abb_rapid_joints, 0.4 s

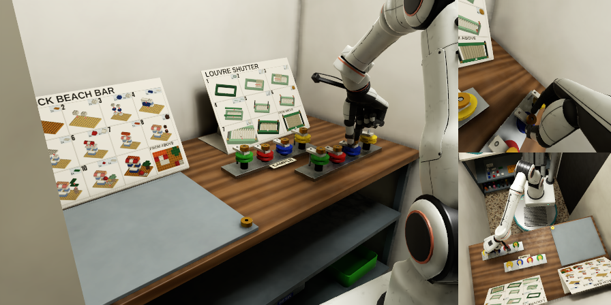R joints 27 22 98 -52 43 58, 614 -369 897, 0 0 -100, 37 -93 0, 15, tips 20 42 176, 24 92 177, 9 63 99, -14 59 88, -31 58 80. Torso joints 427. Base. Camera -155 471 1330, 81 -41 -41, -45 -89 -1
MoveAbsJ [27.4,22.3,97.8,-52.3,43.5,58.1], vmax, fine, tool0;
g_MoveTo 14.9;
Set_thumb [20.2,41.6,176.4];
Set_index [24.3,92.3,177.5];
Set_middle [9.3,63.2,98.6];
Set_ring [-14.1,58.7,88.3];
Set_little [-30.5,57.7,79.8];
Set_torso [427.3];
Set_base [0.0,0.0,0.0];

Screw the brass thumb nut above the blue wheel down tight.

g_MoveTo 0.0;
Set_thumb [4.5,53.9,176.8];
Set_index [38.8,80.9,177.4];
Set_middle [9.2,63.1,98.2];
Set_ring [-14.2,58.7,87.8];
Set_little [-30.1,57.7,79.9];
Set_base [-0.1,-0.2,0.0];
